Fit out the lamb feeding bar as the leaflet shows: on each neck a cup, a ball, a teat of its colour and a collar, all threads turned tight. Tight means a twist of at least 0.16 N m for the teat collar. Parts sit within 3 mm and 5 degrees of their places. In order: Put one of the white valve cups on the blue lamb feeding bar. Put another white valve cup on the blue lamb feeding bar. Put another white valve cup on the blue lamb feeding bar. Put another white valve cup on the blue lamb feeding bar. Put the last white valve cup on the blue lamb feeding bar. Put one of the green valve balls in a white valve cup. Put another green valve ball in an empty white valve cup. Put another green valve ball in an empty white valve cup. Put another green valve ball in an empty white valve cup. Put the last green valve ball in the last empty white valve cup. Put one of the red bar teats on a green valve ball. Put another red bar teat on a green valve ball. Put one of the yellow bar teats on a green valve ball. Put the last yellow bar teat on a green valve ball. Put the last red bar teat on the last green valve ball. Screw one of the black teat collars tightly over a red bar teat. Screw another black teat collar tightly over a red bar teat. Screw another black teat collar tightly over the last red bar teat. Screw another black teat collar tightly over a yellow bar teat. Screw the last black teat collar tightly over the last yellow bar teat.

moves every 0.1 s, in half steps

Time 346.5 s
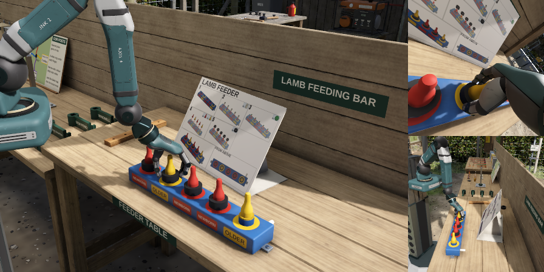C524 R476651525500600500599500511052t515512624i525580625m506580625e435511517

R500498500t492499500i507499500m507503500
Rt490501500i508497500m509502500
Rt493503500i506496500m506500500
Rt498508500i502494500m503496500
Rt503514499i497491499m499491499
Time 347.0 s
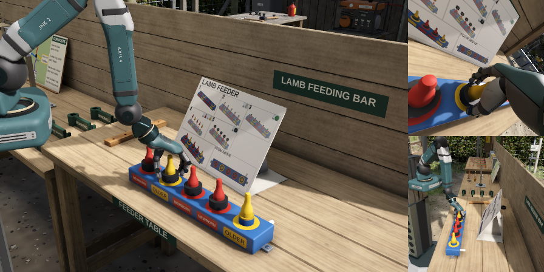C524 R476651525500600500599500511050t505514624i535576625m516581625e435511517

Rt505518498i495490499m498489499
Rt508514499
Rt509513499i495493500m497491499
Rt510514498i494494499m496492498
Rt511514498i492495499m494491498
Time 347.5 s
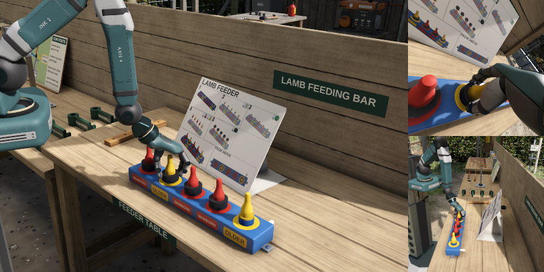C524 R476651525500600500599500511045t508516624i530574625m513578625e435511517

Rt512515498i491495499m492491498
Rt513516498i491495499m492490498
Rt514516497i491494499m493489498
Rt513517497i492493499m494488498
R500500496t512518497i494493499
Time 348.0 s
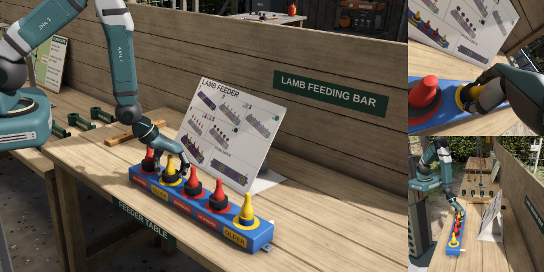C524 R476651525500600499599500512045t516515625i517577625m500574626e435511517

Rt510501500i496501500m496498500
Rt510498500i498504500m496502500
Rt508497500i499505500m497503500
Rt498497500i505503500m502504500
Rt489497500i512500500m510506500
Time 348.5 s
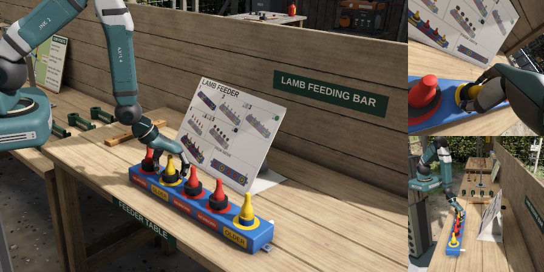C524 R476651525500600500599500511053t524512625i517582625m498578626e435511517

Rt482498500i517496500m516506500
Rt483500499i516495499m516504499
Rt490505499i508494499m510499499
Rt498512499i501492499m503494499
Rt503518499i496490499m499490499
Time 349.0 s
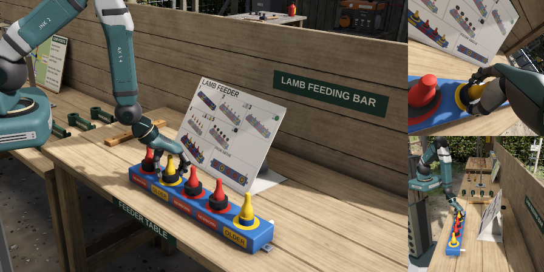C524 R476651525500600500599500511046t506516624i534574625m515579625e435511517

Rt508515499i495491499m497490499
hold
Rt509514498i494493499m497491498
Rt510514498i493494499m495491498
Rt512515498i491494499m493491498
Rt514515498i491495499m491490498
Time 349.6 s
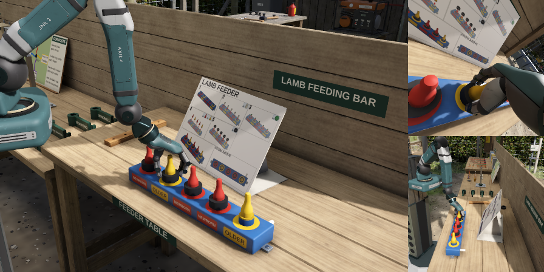C524 R476651525500600499599500512046t510516624i528575625m511578625e435511517

Rt513516497i491494499m491489498
Rt512516497i491494499m493488498
Rt511517497i492494499m495487498
Rt507515498m497489498
Rt507509499i498497500m498494499
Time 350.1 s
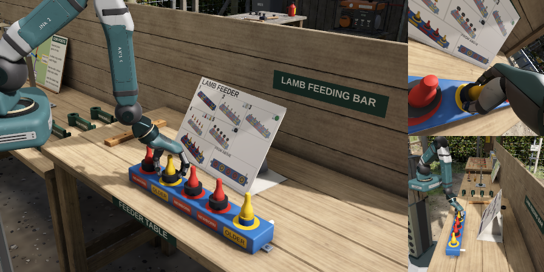C524 R476651526500600499599500512045t517515624i515577625m499574625e435511517

Rt509500500i499503500m497500500
Rt510497500i499505500m497503500
Rt505497500i501504500m499503500
Rt497497500i505502500m503504500
Rt492497500i508500500m507505500
